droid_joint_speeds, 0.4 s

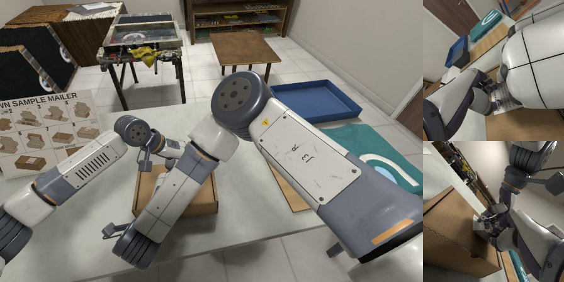R joints 91 -13 -129 105 46 -115 132, 459 6 117, 41 -44 -80, 86 -12 50, 0, tips 15 37 124, 20 49 125, 4 51 125, -12 47 121, -27 49 110. L joints 55 24 -64 88 78 -67 -34, 530 -6 95, 0 0 -100, -8 100 0, 26, tips 15 -26 124, 21 -67 125, 4 -67 125, -12 -68 122, -28 -70 110. Torso joints 728. Base. Head -12 46. Camera 128 -16 641, 68 -14 -72, -21 -98 0

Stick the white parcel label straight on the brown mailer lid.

[0.00, 0.00, 0.00, 0.00, 0.00, 0.00, 0.00, 0.69, 0.000, -0.040, -0.001, 0.001, 0.039, -0.001, 0.000, 0.031, 0.001, 0.000, 0.030, 0.000, -0.002, 0.034, 0.000, 0.00, 0.00, 0.00, 0.00, 0.00, 0.00, 0.00, 0.73, 0.000, 0.000, 0.002, 0.000, 0.000, 0.000, 0.000, 0.000, 0.000, 0.000, 0.000, 0.000, 0.000, 0.000, 0.000, 0.000, 0.000, 0.000, 0.000, 0.00, 0.00]
